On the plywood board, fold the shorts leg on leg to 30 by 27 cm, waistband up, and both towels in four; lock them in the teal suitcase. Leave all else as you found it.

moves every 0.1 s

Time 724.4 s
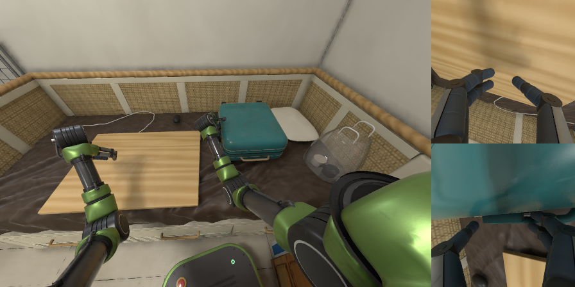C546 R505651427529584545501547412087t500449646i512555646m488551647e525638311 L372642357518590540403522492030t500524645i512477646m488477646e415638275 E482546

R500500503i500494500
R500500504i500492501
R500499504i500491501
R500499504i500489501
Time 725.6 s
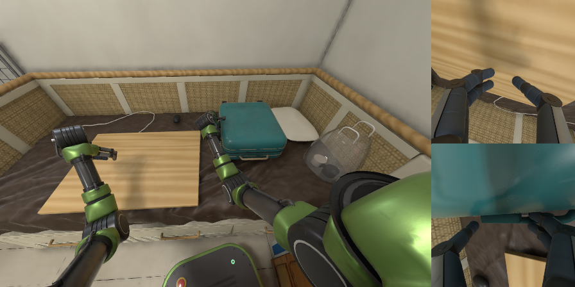C546 R505651429528585545501547412085t500449646i512551646m488551647e525637313 L372642357518590540403522492030t500524645i512477646m488477646e415637275 E482546

R501499500502500500500
R501499499503501500500
R501499498504502500500
R502499498504503499500
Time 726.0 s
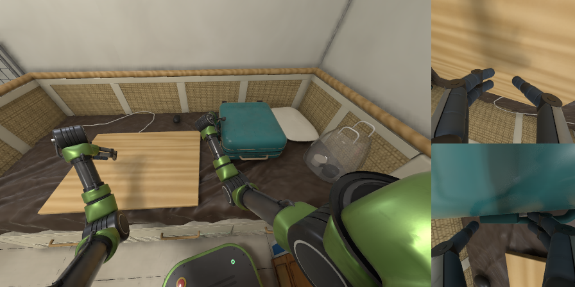C546 R505651428529584547499549413084t500449646i512549647m488551647e525637312 L372642357518590540403522492030t500524645i512477646m488477646e415638275 E482546

R502499497504503499500
R503499497505503499500
R503499497505503499500i500491501
R503499497505503499500
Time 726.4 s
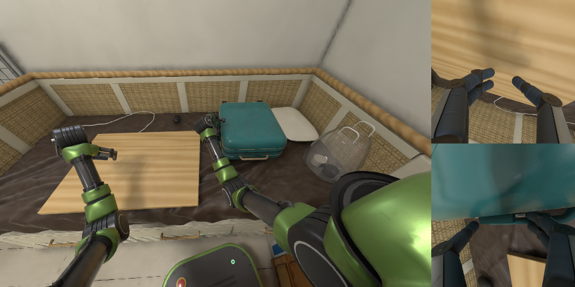C546 R506651427531581549497553415083t500449646i512547647m488550647e525638310 L372642357518590540403522492030t500524645i512477646m488477646e415637275 E482546

R503500497504503499500i500494500
R502500498504503499500i500495500
R502500498i500496500
Ri500498500
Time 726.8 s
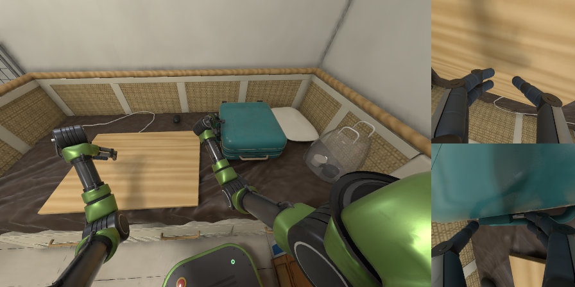C546 R506651427533579551494556417081t500449646i512545647m488549647e524639309 L372642357518590540403522492030t500524645i512477646m488477646e415638275 E482546

Ri500499500m500502500
hold
Ri500501499
Ri500502499m500503499
Rt500508500i500500499m500492500
R502500500501501500500t500512500i500501500m500488500
R501499500502502500500t500512500m500488500
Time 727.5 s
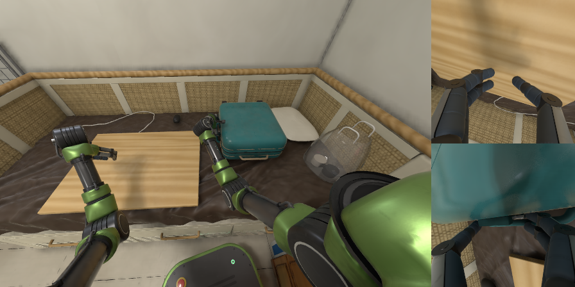C546 R507651427534579552494556418072t500455646i512547646m488541647e524639309 L372642357518590540403522492030t500524645i512477646m488477646e415637275 E482546

R501498499502503500500t500501500i500497500m500499500
R501499498502503500500t500512499i500487500m500495500
Rt500524496i500477498m500487498
Rt500531493i500475497m500481497
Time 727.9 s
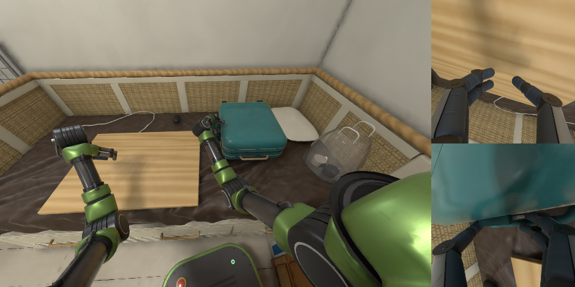C546 R507651427536578552492558419064t500458645i512545647m488532646e524639309 L372642356518590540403522492030t500524645i512477646m488477646e415637275 E482546

hold
Rt500533491i500467494m500485496
Rt500524494i500473495m500493498
Rt500515497i500481497m500502501
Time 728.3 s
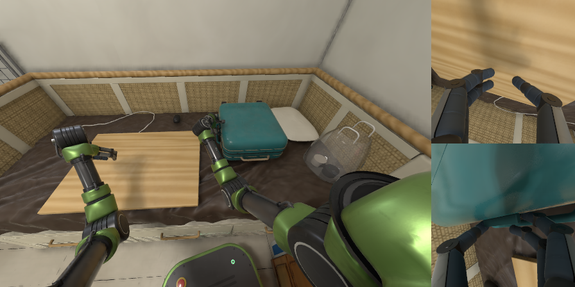C546 R507650427536578551492557419043t500468644i512539646m488517642e524639309 L372642356518590540403522492030t500524645i512477646m488477646e415638275 E482546

Rt500506499i500487498m500510503
Rt500502500i500490499m500513503
Rt500500501i500492499m500511502
Rt500499501i500494500m500508501
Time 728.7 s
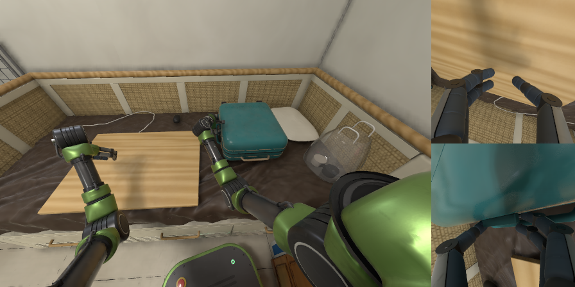C546 R507651427536578552492558419052t500464645i512538646m488530646e524639309 L372642357518590540403522492030t500524645i512477646m488477646e415638275 E482546

Rt500499501i500496500m500506501
Rt500499500i500497500
Rt500499500i500498500m500504500
Rt500499500i500499500m500503500
hold
Rt500504500i500494500m500497500
Rt500514497i500487498m500490498
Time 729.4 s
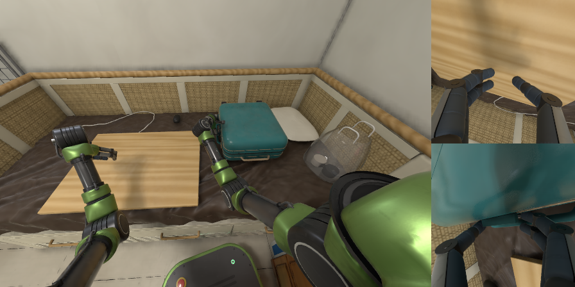C546 R507651427536578552492558419057t500463645i512538646m488536646e524639309 L372642357518590540403522492030t500524645i512477646m488477646e415637275 E482546

Rt500525493i500478496m500481496
Rt500526492i500475495m500481496
Rt500524493
Rt500517496i500478496m500497500
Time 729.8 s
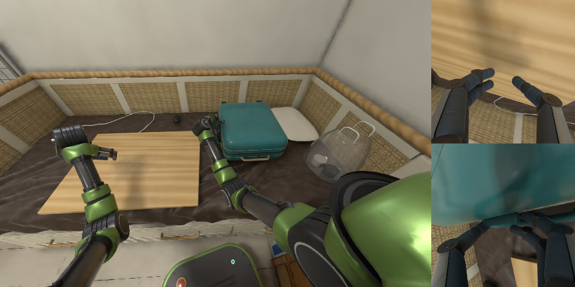C546 R507651427536578551492557418042t500469644i512539646m488516642e524639309 L372642357518590540403522492030t500524645i512477646m488477646e415637275 E482546

Rt500510499i500482498m500506502
Rt500506500i500485499m500510503
Rt500503500i500488499m500510503
Rt500502500i500490499m500508502
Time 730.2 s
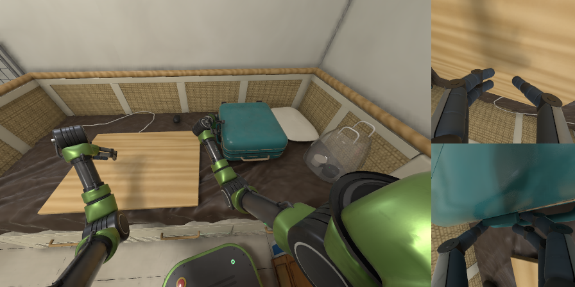C546 R507651427536578551492557418047t500466645i512538647m488524645e524639309 L372642356518590540403522492030t500524645i512477646m488477646e415638275 E482546

Rt500502500i500491499m500506501
Rt500502500i500492500m500505501
Rm500503500
Rt500506499i500490499m500499500
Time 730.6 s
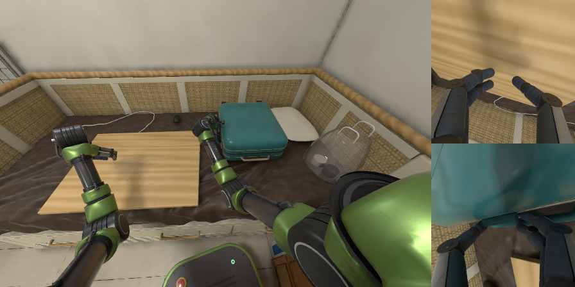C546 R507651427536578552492558419052t500465646i512538647m488530646e524639309 L372642357518590540403522492030t500524645i512477646m488477646e415637275 E482546

Rt500508498i500488498m500497499
Rt500516496i500482497m500491498
Rt500526492i500474494m500484495
Rt500529490i500470493m500483495
Rt500529490i500468492m500487496
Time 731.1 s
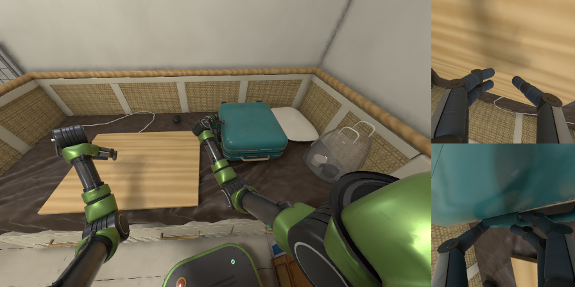C546 R507651427536578551492557418042t500469644i512538646m488516642e524639309 L372642357518590540403522492030t500524645i512477646m488477646e415637275 E482546

Rt500527491i500467492
Rt500525492m500498500
Rt500524492i500470493m500501501
Rt500522494i500471494m500503502
Rt500520494i500473494m500504501
Rt500519495i500474495m500504501
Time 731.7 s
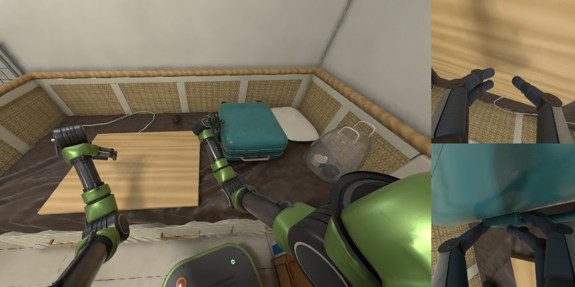C546 R507651427536579550492556418040t500469644i512539647m488513642e524639310 L372642356518590540403522492030t500524645i512477646m488477646e415638275 E482546

Rt500518495i500473494m500503501
Rt500519495i500472494
R501499499500500500500i500471494
hold
hold
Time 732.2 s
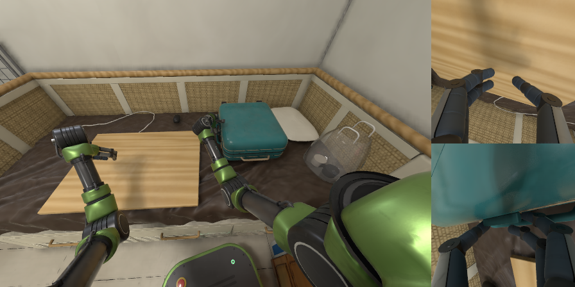C546 R507650427536579549492555417040t500470644i512539647m488515643e523638310 L372642356518590540403522492030t500524645i512477646m488477646e415638275 E482546

hold
R501499499500500500500
hold
hold
hold
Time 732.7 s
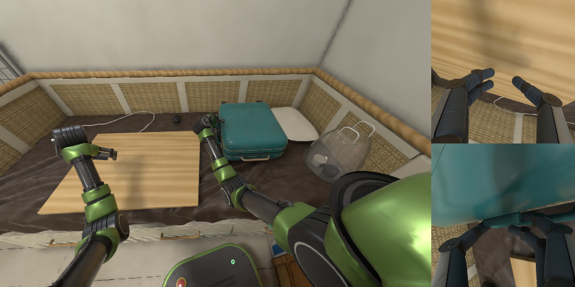C546 R507650427536580548492554416040t500470644i512539647m488514643e523638311 L372642356518590540403522492030t500524645i512477646m488477646e415637275 E482546

Rt500518495i500473494m500499500
Rt500509498i500487498
Rt500499500i500500501m500501500
Rt500498500i500502500m500502500
Rt500497500i500502500m500504500
Rt500497500i500503500m500505501
Rt500492500i500508500m500516502
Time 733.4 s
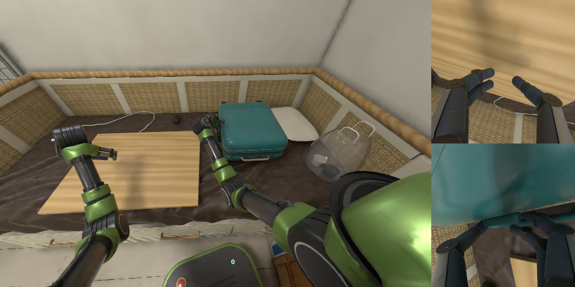C546 R507650427536579549492555417048t500465645i512542647m488519643e523638310 L372642356518590540403522492030t500524645i512477646m488477646e415638275 E482546

Rt500489501i500509500m500521503
Rt500492501i500505500m500520503
Ri500499500
Rt500497500i500495499m500507500
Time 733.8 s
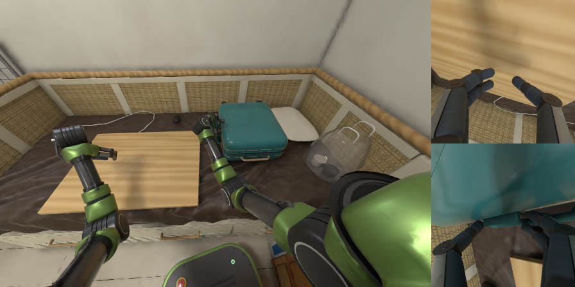C546 R507650427536579549492555417069t500457646i512547647m488539647e523638310 L372642357518590540403522492030t500524645i512477646m488477646e415637275 E482546

Ri500494500m500503500
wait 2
Ri500499500
R500499499501500500500
R499498498503500500500
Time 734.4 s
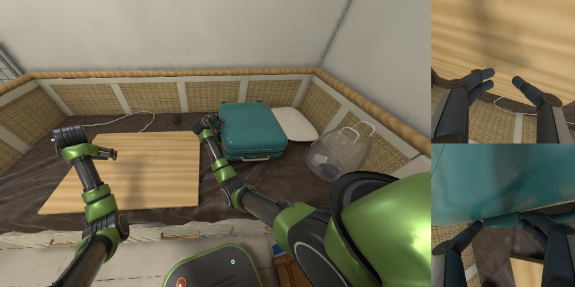C546 R507650427536579549492555417068t500456645i512542647m488541647e523638310 L372642356518590540403522492030t500524645i512477646m488477646e415637275 E482546

R498495497504500501500t500499500
R498493498
R498490499t500501500
R499489501
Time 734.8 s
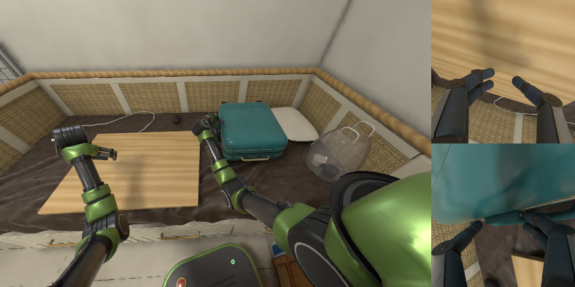C546 R506649426535578552492558419069t500456645i512542647m488541647e523639309 L372642357518590540403522492030t500524645i512477646m488477646e415637275 E482546

R500489502
R502490503t500501500
R503491503
R503492503
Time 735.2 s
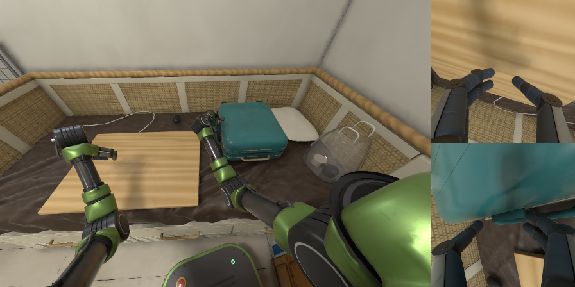C546 R506646427535578552492558419068t500456645i512542647m488541647e523638310 L372642357518590540403522492030t500524645i512477646m488477646e415637275 E482546

R502494503
hold
hold
hold
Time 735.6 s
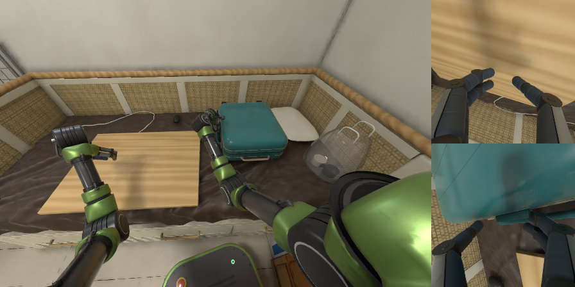C546 R506644428535578552492558419068t500457645i512542647m488541647e523637311 L372642356518590540403522492030t500524645i512477646m488477646e415637275 E482546

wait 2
R501497499
R501496499
R501495499
R500495499
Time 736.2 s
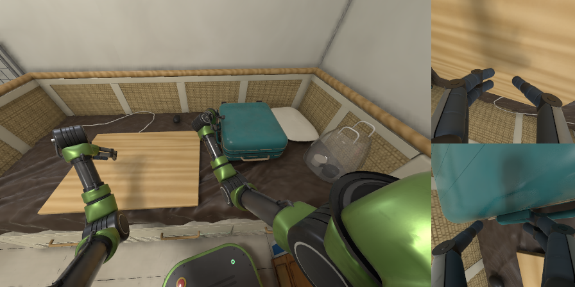C546 R507644428535578552492558419068t500457645i512542647m488541647e523637311 L372642356518590540403522492030t500524645i512477646m488477646e415637275 E482546

R500495499
R500495499
R501495499
R501495499
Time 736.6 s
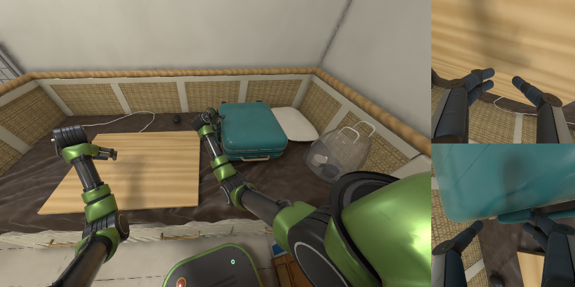C546 R506643428535578552492558419069t500457645i512544647m488541647e523637311 L372642356518590540403522492030t500524645i512477646m488477646e415637275 E482546

R501494499i500498499
R501493499
R501493499i500496499
R501493499
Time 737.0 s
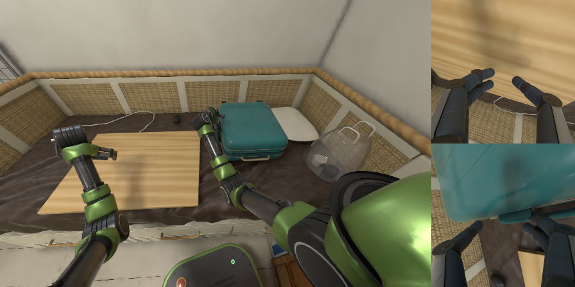C546 R507642428535578553492558419070t500457645i512545647m488541647e523637311 L372642356518590540403522492030t500524645i512477646m488477646e415637275 E482546

R500493499i500494500
hold
R500495499i500493500
hold
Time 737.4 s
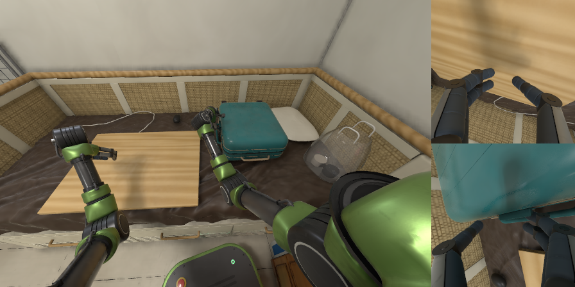C546 R506641428535578553492558419069t500457645i512545647m488541647e523636312 L372642356518590540403522492030t500524645i512477646m488477646e415637275 E482546

Ri500492499
Ri500492499
Ri500491499
hold
R501496499
Ri500491499
R501495499
R501495499
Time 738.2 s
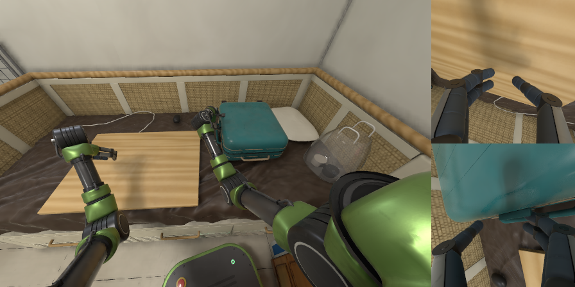C546 R506640428535578552491558419069t500457645i512543646m488541647e522636312 L372642356518590540403522492030t500524645i512477646m488477646e415637275 E482546

R501494499i500491500
R501494499
R501494499
R501494499
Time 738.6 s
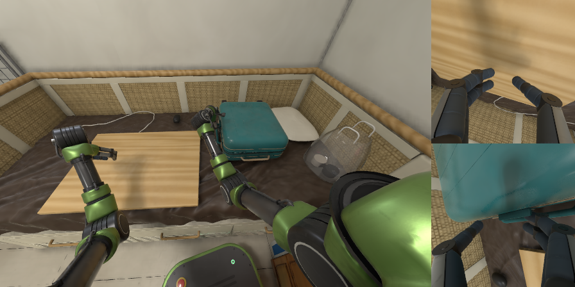C546 R507639428535578552491558419068t500457645i512543646m488541647e522636312 L372642356518590540403522492030t500524645i512477646m488477646e415637275 E482546

R501494500
hold
R501495500i500491499
hold
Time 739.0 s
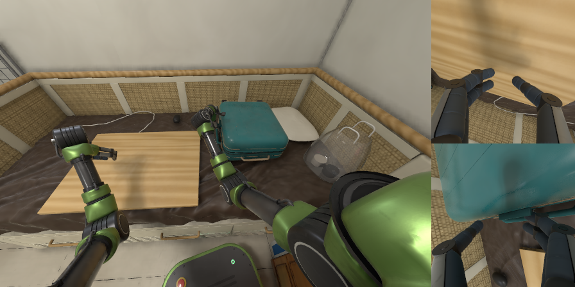C546 R507638428535578552492558419068t500457645i512543647m488541647e522636312 L372642356518590540403522492030t500524645i512477646m488477646e415637275 E482546

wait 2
R501498499
R501499499i500490499
R501501499
R501502499
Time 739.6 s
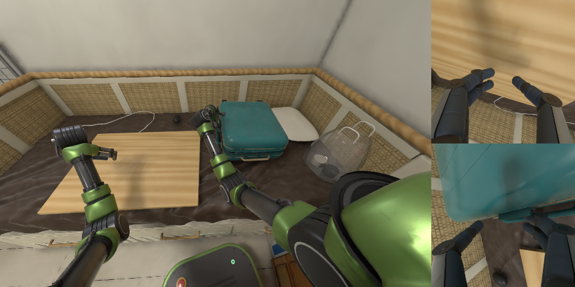C546 R507638428535578552492558419068t500457645i512542646m488541647e522636312 L372642356518590540403522492030t500524645i512477646m488477646e415637275 E482546

R501504499i500491500
R501505500
R501506500i500494500
R500506500i500497500
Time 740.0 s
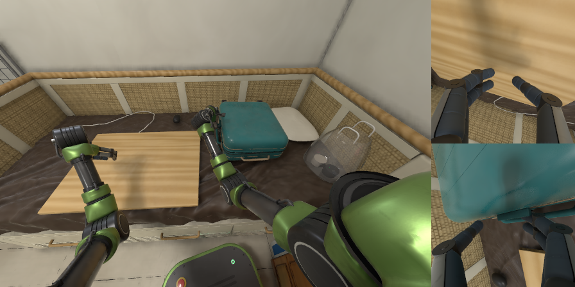C546 R507640428535578552492558419066t500457645i512537646m488541647e522636312 L372642356518590540403522492030t500524645i512477646m488477646e415637275 E482546

R500506499i500498500
R500506499i500499500
R501506499i500499500
R501505498i500500501
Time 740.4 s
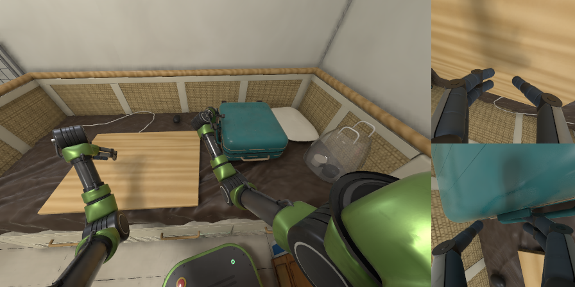C546 R506642428535578552492558419066t500457645i512538646m488541647e523636312 L372642356518590540403522492030t500524645i512477646m488477646e415638275 E482546

R501504497i500501500
R501504493
R501504490i500501500
R501504486i500501500
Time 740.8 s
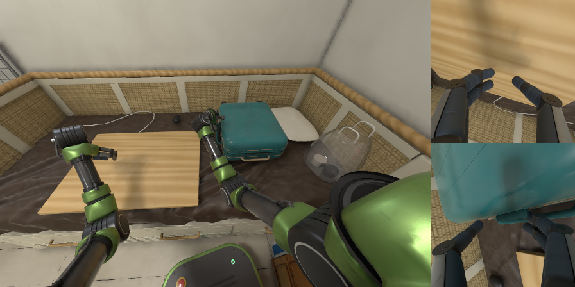C546 R507643427535578552492558419067t500457645i512540647m488541647e523638310 L372642356518590540403522492030t500524645i512477646m488477646e415637275 E482546

R500504484i500501500
R501504484i500502500
R501504486
R501503489
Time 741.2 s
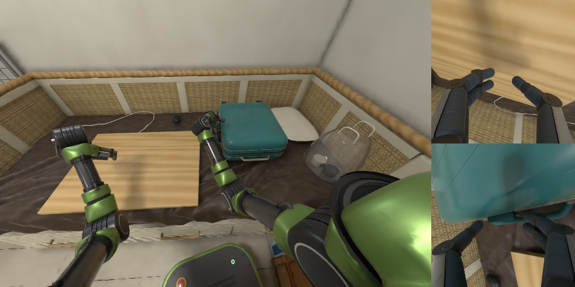C546 R506645423535578552492558419067t500457645i512541647m488541647e524641307 L372642356518590540403522492030t500524645i512477646m488477646e415637275 E482546

R501503492
R501502495
hold
hold
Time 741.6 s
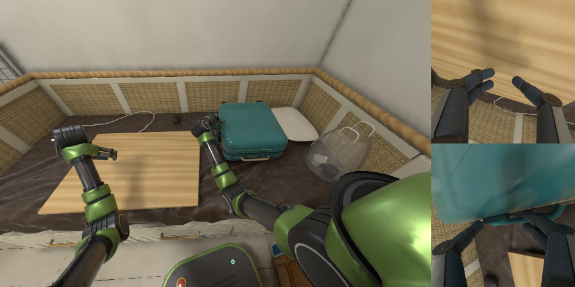C546 R507646420535578552492558419068t500457645i512541647m488541647e524642305 L372642357518590540403522492030t500524645i512477646m488477646e415637275 E482546

R500499499
hold
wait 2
R501501499
R501502499
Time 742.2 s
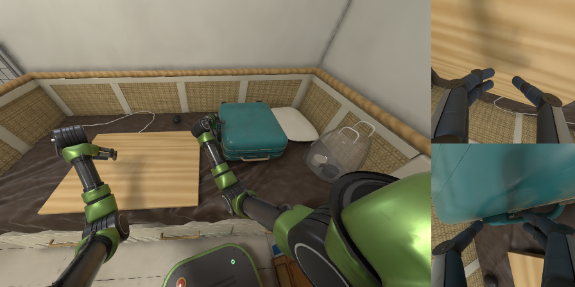C546 R507646420535578552492558419068t500457645i512541647m488541647e524642305 L372642357518590540403522492030t500524645i512477646m488477646e415637275 E482546

R501503499
hold
R500502500
R500502500
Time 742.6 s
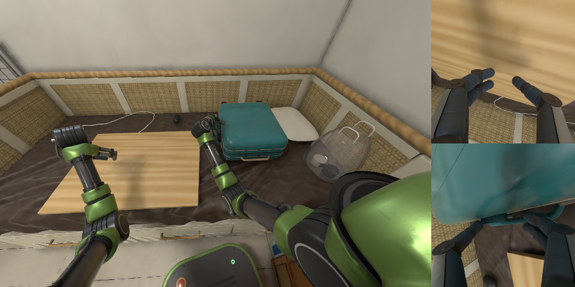C546 R507647420535578552492558419068t500457645i512541647m488541647e524642305 L372642357518590540403522492030t500524645i512477646m488477646e415637275 E482546

R500503500
hold
R501503499
R501502499
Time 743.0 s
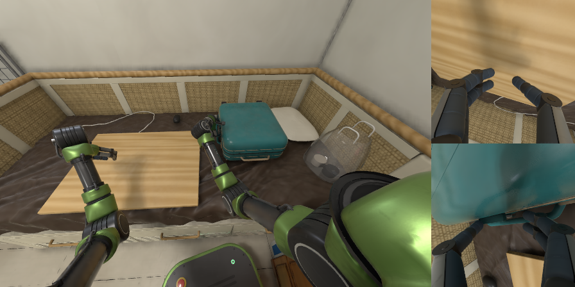C546 R506648420535578552492558419068t500457645i512541647m488541647e525642305 L372642357518590540403522492030t500524645i512477646m488477646e415637275 E482546

R501503499
hold
R501503500
R501503500
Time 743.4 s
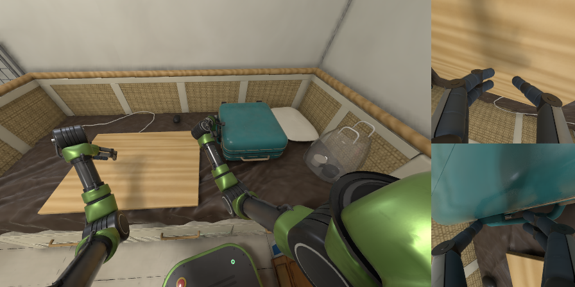C546 R507649420535578552492558419069t500456645i512541647m488541647e525643305 L372642357518590540403522492030t500524645i512477646m488477646e415637275 E482546

R501504500t500502500
R501505500
R501505500
R501505500t500503501
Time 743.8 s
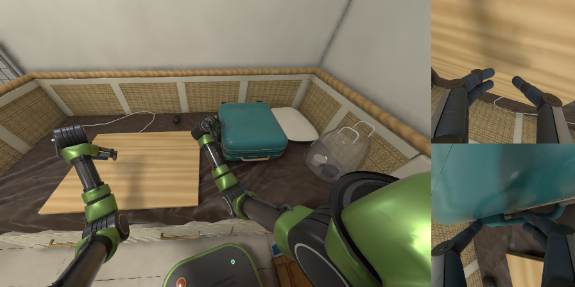C546 R507649420535577553492559420070t500455645i512541647m488541647e525643305 L372642357518590540403522492030t500524645i512477646m488477646e415638275 E482546

R501505500t500504501
hold
Rt500505501
hold
Rt500506500
R501505500t500501500i500506500m500506500
R499503500497501500500t500491501i500514500m500514500
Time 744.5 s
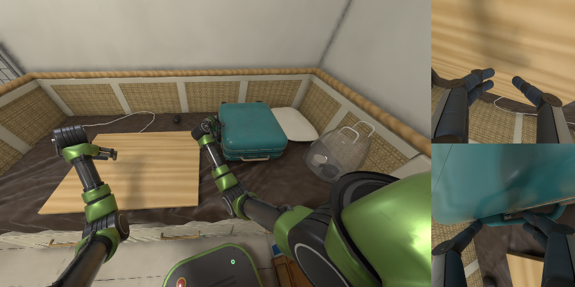C546 R506649421535577553492559420070t500455646i512542647m488542647e525643304 L372642357518590540403522492030t500524645i512477646m488477646e415638275 E482546

R497501500496501499500t500480501i500522500m500522500
R496499500t500469499i500523500m500525500
R495496499496500499500t500474497i500515500m500516500
R494494498496500499500t500487497i500511499m500511499
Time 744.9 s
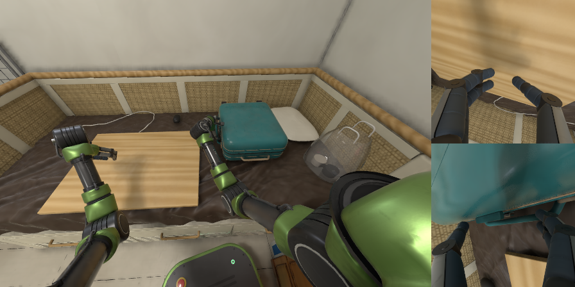C546 R505649420537578550492557418123t500426646i512564648m488569647e524642305 L372642357518590540403522492030t500524645i512477646m488477646e415637275 E482546

R493495497496500499500t500499500i500512498
R493496498496500499500t500503501i500511498
R494496497496501499500t500503501i500503499
R494498497495501498500i500498500
